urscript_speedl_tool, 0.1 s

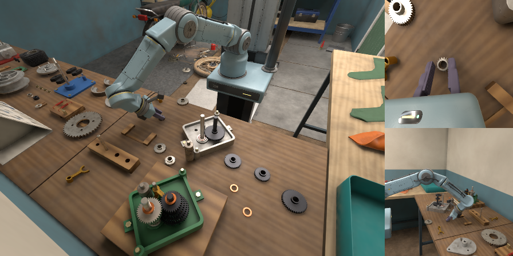R -149 513 562, 59 76 25, 39 0 -92, 28. Base. Camera 538, -2 72 69, 100 3 0

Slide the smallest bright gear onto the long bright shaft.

speedl(in_tool([-0.006, 0.000, 0.008, 0.00, 0.00, 0.00]), a=5)
rq_move(255)
set_base([0.000, 0.000, 0.00])
